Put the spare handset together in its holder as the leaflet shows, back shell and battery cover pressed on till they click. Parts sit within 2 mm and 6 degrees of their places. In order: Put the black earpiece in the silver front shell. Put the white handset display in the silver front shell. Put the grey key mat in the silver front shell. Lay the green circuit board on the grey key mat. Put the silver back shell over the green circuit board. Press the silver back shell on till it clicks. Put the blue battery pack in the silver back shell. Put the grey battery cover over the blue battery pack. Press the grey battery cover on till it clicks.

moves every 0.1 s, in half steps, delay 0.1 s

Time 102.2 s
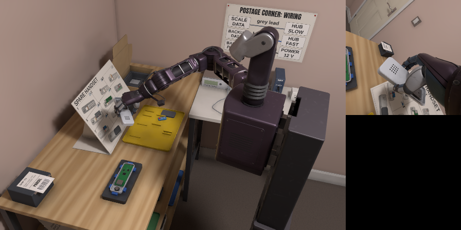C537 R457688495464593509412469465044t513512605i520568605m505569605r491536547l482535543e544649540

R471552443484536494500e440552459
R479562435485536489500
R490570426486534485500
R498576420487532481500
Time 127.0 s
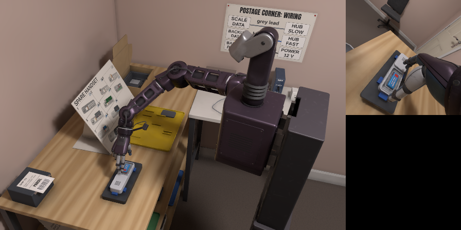C537 R460730471503600500475501403081t514490603i520589604m505586605r492534555l482533550e513650515

Rt499501500i500499500m500501500
R501490504501502504500m500499500
R503480512503506512500
R508476525503510522500
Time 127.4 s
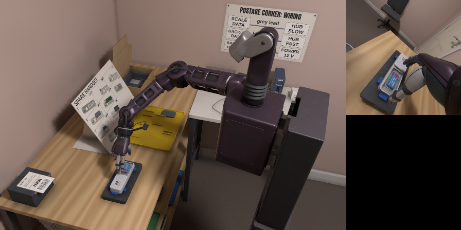C537 R460728472500600501473501404081t512491603i520587604m505589605r492534555l482533550e514648516

R513480536503514528500
R516486546502518532500
R515488552502522532500
R517490560502524531500
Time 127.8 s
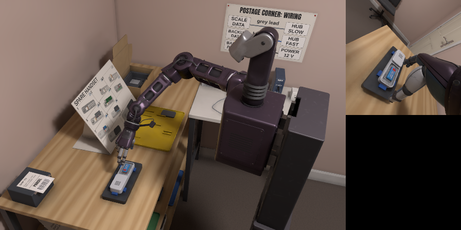C537 R461726479483598503464497407081t512491603i520587604m505589605r492534555l482533550e523642526

R521490567501528529500
R524492577500532525500
R526494584499534519500
R527496592498534515500
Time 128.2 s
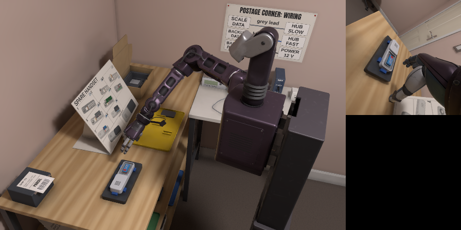C537 R465724494466594508448489415081t512491603i520587604m505589605r492534555l482533550e534640536

R530498595499536511500
R532498595498536507500
R532498595497538505500
R532500595495538503500
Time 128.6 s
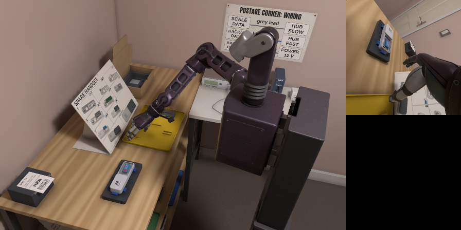C537 R471723515463591516428483433081t512491603i520587604m505589605r492534555l482533550e548641542

R534502593495538503500e559504520
R536502594497538503500e556502517
R538502593497538503500
R540504591497538503500
